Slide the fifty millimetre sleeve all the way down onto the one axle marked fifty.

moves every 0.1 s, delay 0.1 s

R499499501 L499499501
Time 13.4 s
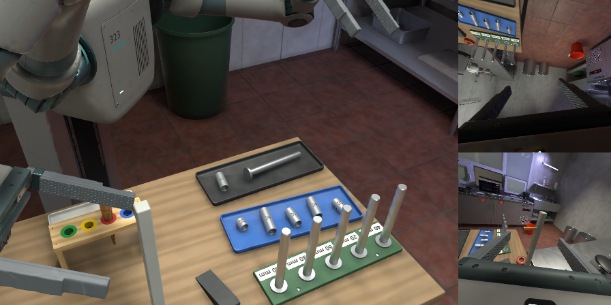C540 R475605335597524495498490401128e462532372 L583602470545546423577523559128e556633579

L497502499
L494506496
L487515489500501500500
L479526481501502499494
L470538473502504498500
L464548466503507497484
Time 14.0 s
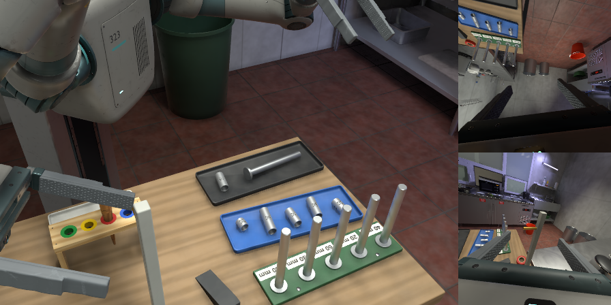C540 R475605335597524495498490401128e462532372 L580606467544546423578523559122e556636577

L461553462504509496500
L459556460505511496476
L460558459505512496500
L461559458505513496474
L464560457506514495500
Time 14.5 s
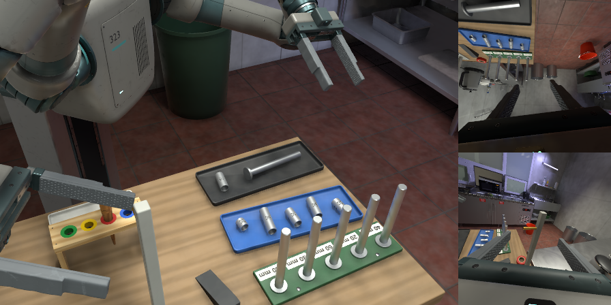C540 R475605335597524495498490401128e462532372 L566627452538548421585516550082e553649568

L466561456506515494488
L470561456507516494500
L473561456507517494500e490523478
L480556459507516494500e492518480
L487549463505513495500
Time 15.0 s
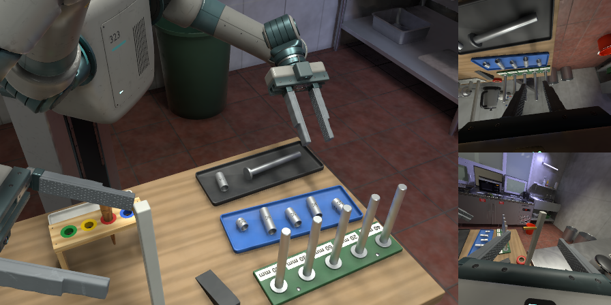C540 R475605334597524495498490401128e462532372 L553651434525553419594506533044e548662558

L493538472503509497500
L497527480
L500516489
hold
hold
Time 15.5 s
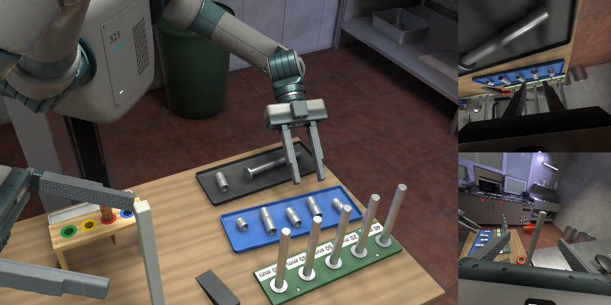C540 R475605334597524495498490401128e462532372 L550666423517556419598500521044e546667552

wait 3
L499499501
L499498501
hold
L499498502
L499498502
hold
hold
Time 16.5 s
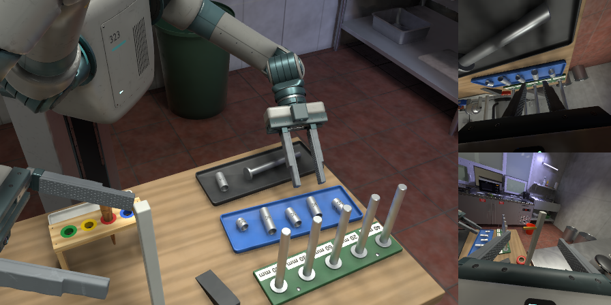C540 R475605334597524495498490401128e462532372 L550667422517556419598500521044e546668552

L500499500
L501502497
L503506493500500500496
L505513488
L507518485501500500496
L506520484
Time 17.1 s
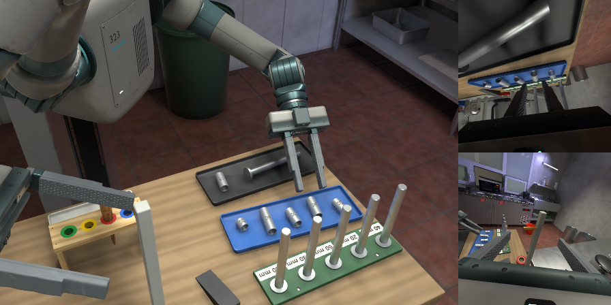C540 R475605334597524495498490401128e462532372 L551669420517556419598500521036e545668551

L505519486
L503515490
L502510494
L501506497
L500502499
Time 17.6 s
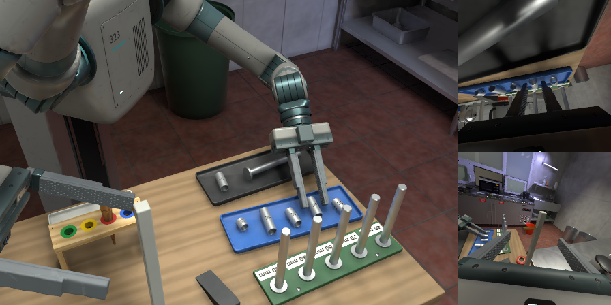C540 R475605334597524495498490401128e462532372 L553676415517557420598500521036e543671547

hold
hold
L499499501500500500464
hold
hold
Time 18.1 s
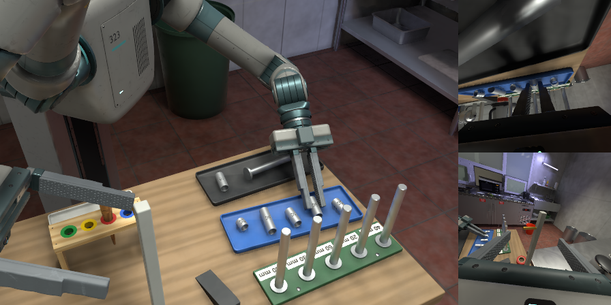C540 R475605334597524495498490401128e462532372 L553676414517557420598500521019e543672547

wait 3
L499493502
L499486502500500499500
L497471501500501497500
L495459499501504493500
L492451496504510483500e525460487
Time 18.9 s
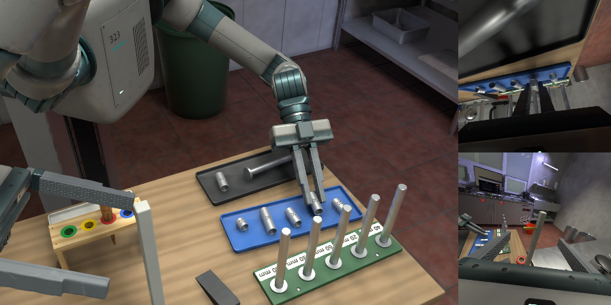C540 R475605334597524495498490401128e462532372 L553672415518557420598498521019e544670546

L489450493507517473500
L487453490509522465500
L487459488510524462500
L486463486510525461500
L485466485511525461500
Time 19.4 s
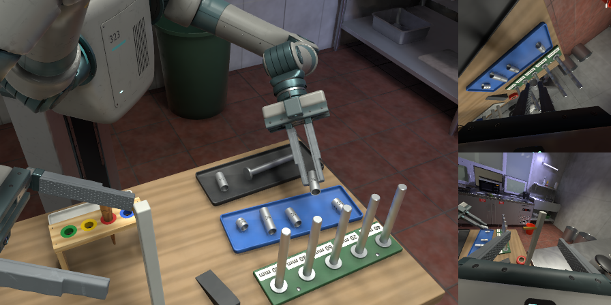C540 R475605334597524495498490401128e462531372 L549654411521557420591460495019e554652540

L484468483511525461500
L484470482512525461500
L484472480513525461500
L484473479514525462500
L484475478515525462500
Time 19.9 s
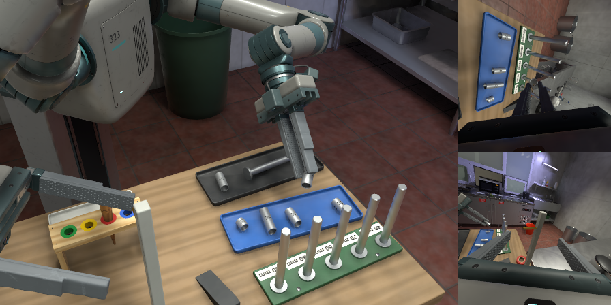C540 R475605334597524495498490401128e462531372 L543642403525557422551424460019e560630531

L484477477516525463500
L485479476518526464500
L485481476519527466500
L486483475520527467500
L486485475521528468500
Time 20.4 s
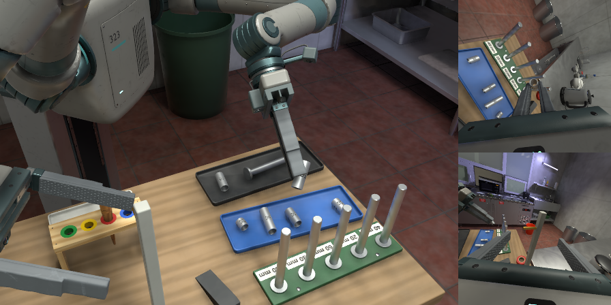C540 R475605334597524495498490401128e462531372 L537634393527562426492425434019e560605518

L487487475521529468500
L487488476522530469500
L488490476521531470500
L490492476521531471500
L491495477520530473500
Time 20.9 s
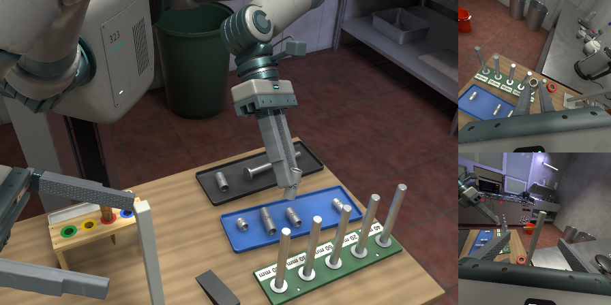C540 R475605334597524495498490401128e462531372 L532630383527571435439461431019e553583504

L493497477518529475500
L493499477516525480500
L494502477512520485500
L495503480508513491500
L497504484
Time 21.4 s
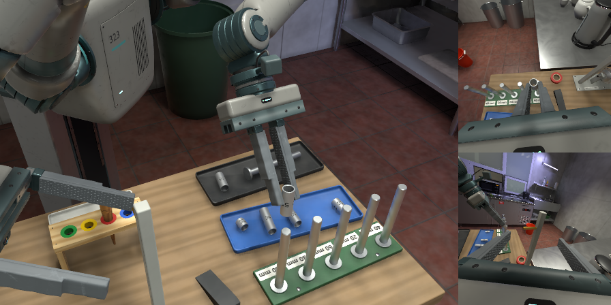C540 R475605334597524495498490401128e462531372 L529630373527577442412496453019e543574492

hold
hold
hold
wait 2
L500501500
L500503499501500500500
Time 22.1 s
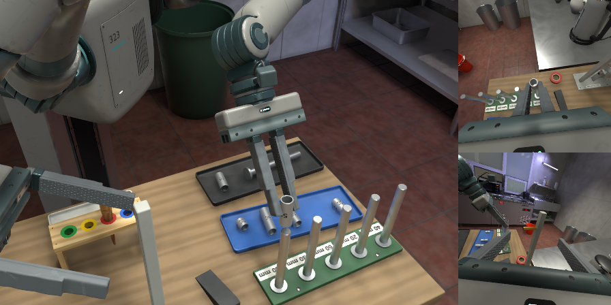C540 R475605334597524495498490401128e462531373 L529631370527578443410500457019e541574488

L500505499
L500506499
L499506500
L499506500
L499505500
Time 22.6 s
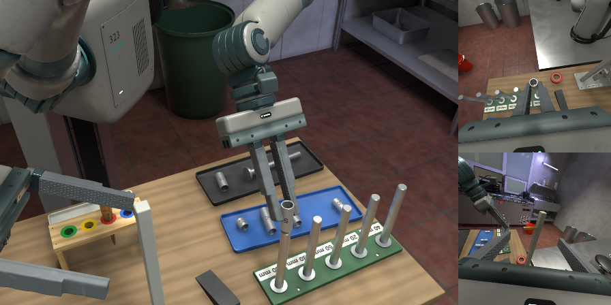C540 R475605334597524495498490401128e462531372 L529633369527578444410500457019e540575487

L500503500501500500500
L500502500
L500501500502500501500
L500501500503500502500
L500501500504500502500
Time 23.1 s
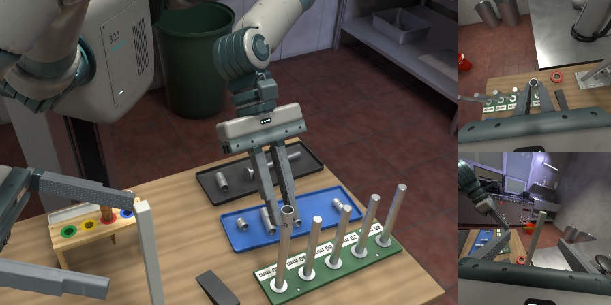C540 R475605334597524495498490401128e462531372 L529635368527579445410500457019e540576486

L500502501503500502500
L500504501502500501500
L500505501
L500506501501500500500
L499504501
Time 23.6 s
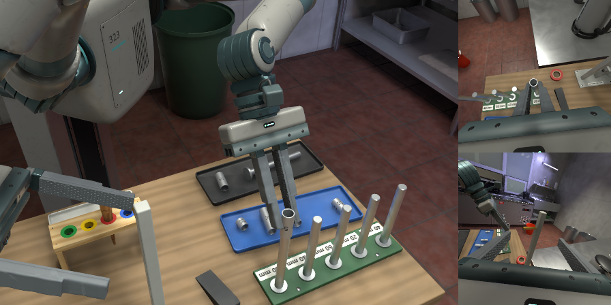C540 R475605334597524495498490401128e462531372 L530637368525582448410500457019e539577484

hold
L499501501
hold
hold
hold
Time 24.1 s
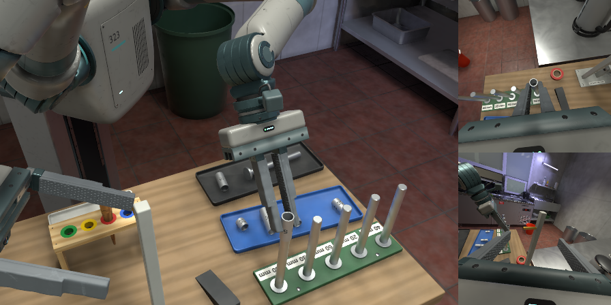C540 R475605334597524495498490401128e462531373 L530638368525582449410500457019e539578484

L499502501
L499506501
L499515501
L499523501
L499531501
L499537501
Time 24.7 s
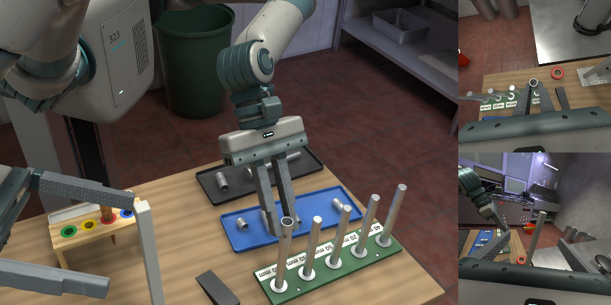C540 R475605334597524495498490401128e462531372 L530642368525582449410500457019e539580483

L499540501
L499541501
L499540501
L499538501
L499534501
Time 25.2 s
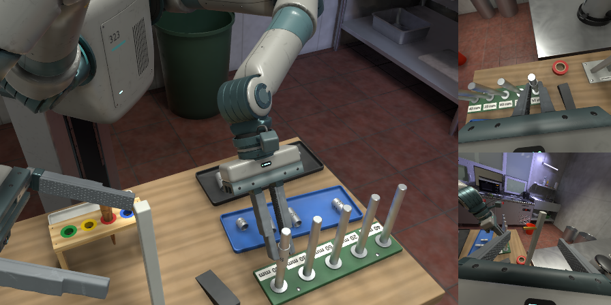C540 R475605334597524495498490401128e462531372 L530657368525582449410500457019e541589482

L499530501
L499524501
L499519501
L499513501
L499508501
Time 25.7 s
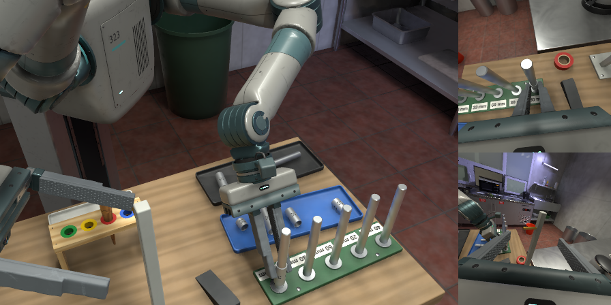C540 R475605334597524495498490401128e462531372 L530669368525582449410500457019e541596481

L499504501
hold
hold
L499500501500500500500
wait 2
R499499501 L499500501500500500515
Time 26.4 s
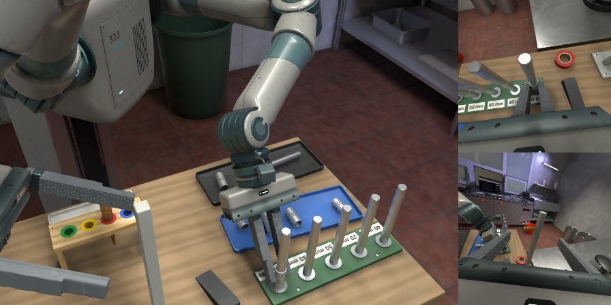C540 R475605334597524495498490401128e462531372 L530672368525582449410500457019e541597481

hold
L500499501
hold
L500496503500500500510
L498493505
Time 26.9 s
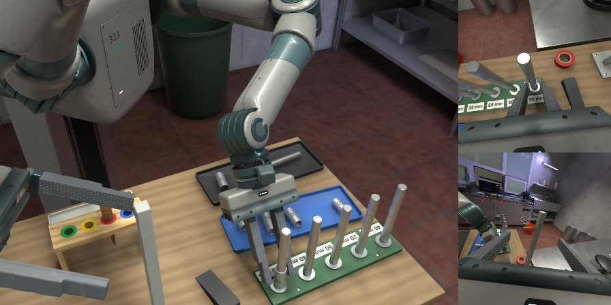C540 R475605334597524495498490401128e462531372 L529672368525582449410500457044e541597481

L495485510499500500500
L492476517498500499500
L489466524495500497500
L486459529490500495500
L484455533486500493514
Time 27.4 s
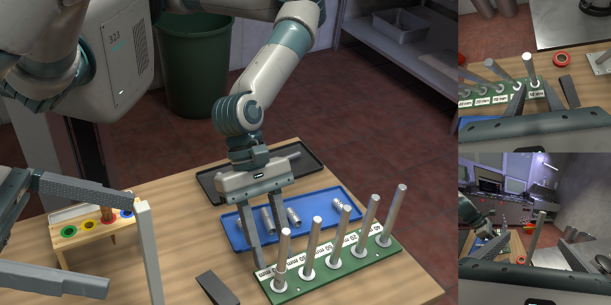C540 R475605334597524496498490401128e462531372 L527664373526580446410500457044e543593484

L482454536484500493500
L482456536485500493523
L482460535488500495500
L485467530492500496500
L489476523
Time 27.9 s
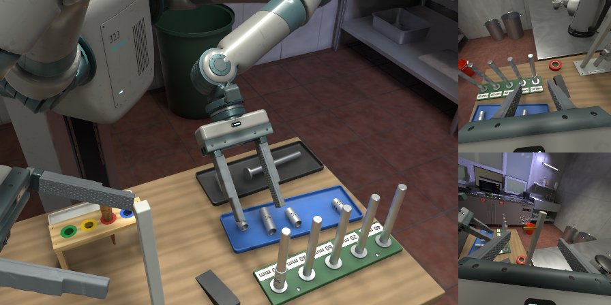C540 R475605334597524496498490401128e462531372 L521648387533566432410500457069e549585497

L492485515
L496492509
hold
hold
hold
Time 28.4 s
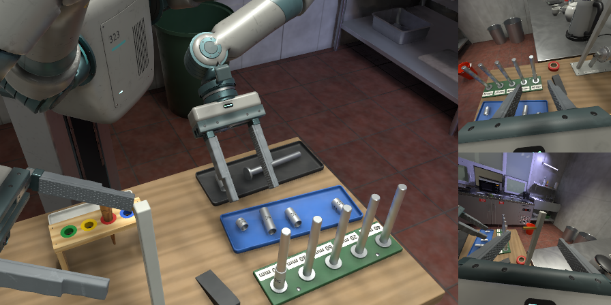C540 R475605334597524495498490401128e462531372 L518643392534564431410500457069e550581500

hold
hold
hold
L499499501499500500500
hold
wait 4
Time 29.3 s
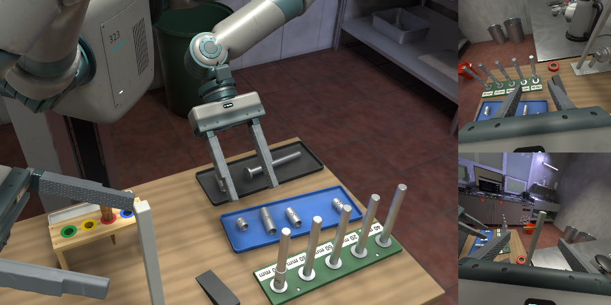C540 R475605334597524495498490401128e462531372 L518643391534563430410500457069e550581501

hold
hold
hold
hold
hold
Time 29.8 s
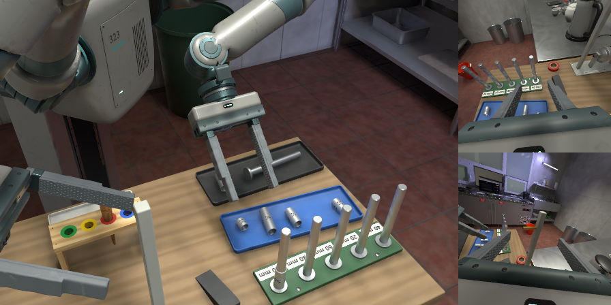C540 R475605334597524495498490401128e462531372 L518643391534563430410500457069e550581501

done
